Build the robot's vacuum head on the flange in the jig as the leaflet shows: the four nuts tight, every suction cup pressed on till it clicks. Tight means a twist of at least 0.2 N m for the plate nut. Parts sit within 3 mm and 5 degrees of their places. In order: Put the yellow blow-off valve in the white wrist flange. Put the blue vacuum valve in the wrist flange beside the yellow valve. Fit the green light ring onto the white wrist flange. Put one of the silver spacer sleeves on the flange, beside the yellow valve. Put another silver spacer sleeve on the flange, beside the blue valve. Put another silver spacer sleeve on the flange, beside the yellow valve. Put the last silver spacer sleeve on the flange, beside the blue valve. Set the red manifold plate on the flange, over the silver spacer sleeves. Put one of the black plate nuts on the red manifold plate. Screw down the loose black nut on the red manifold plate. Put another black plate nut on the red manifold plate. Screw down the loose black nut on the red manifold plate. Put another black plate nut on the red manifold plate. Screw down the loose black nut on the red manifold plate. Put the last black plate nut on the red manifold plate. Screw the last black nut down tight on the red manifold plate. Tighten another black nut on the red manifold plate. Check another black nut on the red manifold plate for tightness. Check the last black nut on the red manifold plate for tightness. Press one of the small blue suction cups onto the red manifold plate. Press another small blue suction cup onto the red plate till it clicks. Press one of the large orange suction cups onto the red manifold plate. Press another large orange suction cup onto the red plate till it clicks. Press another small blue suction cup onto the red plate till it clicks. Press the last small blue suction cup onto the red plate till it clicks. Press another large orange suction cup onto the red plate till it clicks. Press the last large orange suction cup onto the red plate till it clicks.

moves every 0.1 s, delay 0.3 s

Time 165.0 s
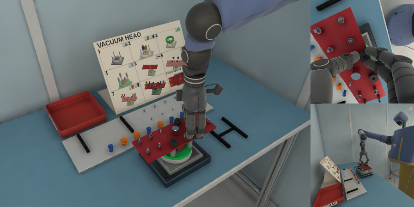C539 R527655408501600495507495400010t500483674i515516676m485516676e625529431

R499499499500501500500
hold
R499498498t500513495i500490496m500490497
R498498497500497500500t500504499i500496499m500496499
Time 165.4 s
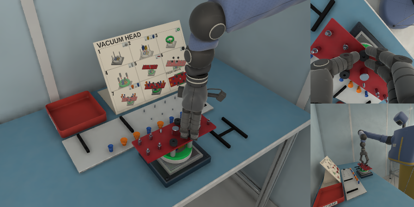C539 R528655408499600496473495404010t500483674i515516676m485516676e627531431

R498498497500493500500t500499500i500501500m500501500
R498498497500483500500
R498498497500472500500i500501500e495495499
R498498498500462500500
